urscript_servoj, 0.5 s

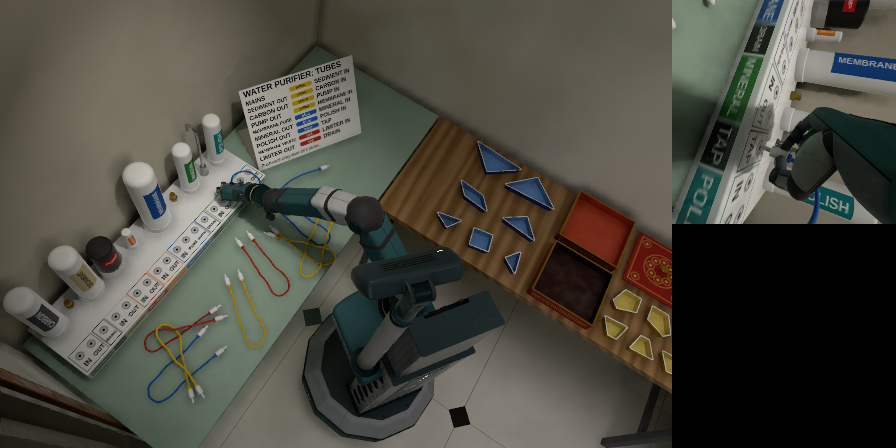R joints -35 30 104 -18 -65, 632 368 83, 80 -11 -59, 15 99 3, 3, tips 18 34 107, 18 57 109, 6 45 63. Torso joints 480. Base. Camera -260 534 1580, 38 -26 -89, -37 -92 11
servoj([-0.6069, 0.5320, 1.8179, -0.3153, -1.1316])
rq_move(248)
set_thumb([0.018, 0.034, 0.107])
set_index([0.018, 0.057, 0.109])
set_middle([0.006, 0.045, 0.063])
set_torso([0.480])
set_base([0.000, 0.000, 0.0000])

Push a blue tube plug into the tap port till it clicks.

servoj([-0.6054, 0.5618, 1.8035, -0.3151, -1.1459])
rq_move(255)
set_thumb([0.020, 0.050, 0.098])
set_index([0.022, 0.040, 0.097])
set_middle([0.006, 0.044, 0.064])
set_base([0.000, 0.000, 0.0002])
